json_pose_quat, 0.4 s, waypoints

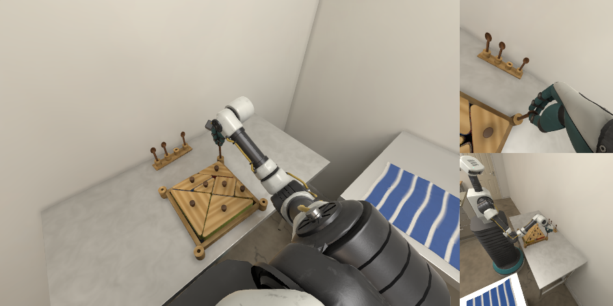R 518 -391 1001, -3 3 -100, 100 -9 -3, 1, tips 16 38 124, 24 54 126, 7 53 125, -10 43 57, -21 41 52. Base. Head -40 46. Camera 55 -57 1530, 53 -44 -72, -64 -77 0
{"arm": {"position": [0.518, -0.391, 1.001], "rotation": [0.020, -0.737, -0.675, -0.001], "gripper": 0.001, "thumb": [0.016, 0.038, 0.124], "index": [0.024, 0.054, 0.126], "middle": [0.007, 0.053, 0.125], "ring": [-0.010, 0.043, 0.057], "little": [-0.021, 0.041, 0.052]}, "base": [0.000, 0.000, 0.000], "head": [-0.698, 0.803]}

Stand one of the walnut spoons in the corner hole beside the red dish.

{"arm": {"position": [0.518, -0.391, 0.977], "rotation": [0.019, -0.737, -0.675, 0.004], "gripper": 0.000, "thumb": [0.016, 0.044, 0.122], "index": [0.023, 0.050, 0.124], "middle": [0.006, 0.050, 0.124]}}
